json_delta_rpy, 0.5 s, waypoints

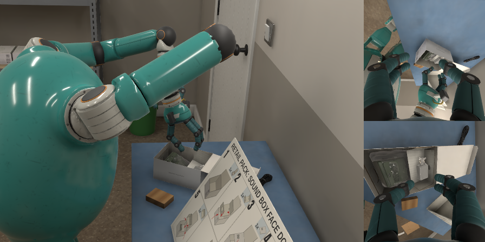R 387 -83 126, 22 -34 -91, 49 -77 41, 41, tips 0 -29 145, 12 28 147, -12 28 146. L 415 104 192, -21 -39 -90, 87 -49 0, 59, tips 0 39 145, 12 -38 146, -12 -38 147. Base. Camera -324 -1064 834, 51 73 -46, 83 -55 4

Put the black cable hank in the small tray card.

{"right": {"position": {"x": 141.3, "y": -89.4, "z": 8.2}, "rotation": {"roll": 15.8, "pitch": 2.2, "yaw": -8.4}, "grip": 0.41, "thumb": {"thumb_x": 0.0, "thumb_y": -6.0, "thumb_z": 0.0}, "index": {"index_x": 0.0, "index_y": 6.0, "index_z": 0.0}, "middle": {"middle_x": 0.0, "middle_y": 6.0, "middle_z": 0.0}}, "left": {"position": {"x": -0.1, "y": -0.4, "z": 0.3}, "thumb": {"thumb_x": 0.0, "thumb_y": 0.4, "thumb_z": -0.3}, "index": {"index_x": 0.0, "index_y": -0.3, "index_z": 0.0}, "middle": {"middle_x": 0.0, "middle_y": -0.3, "middle_z": 0.0}}, "base": {"forward": 0.1, "left": 0.0, "turn_left": 0.0}}
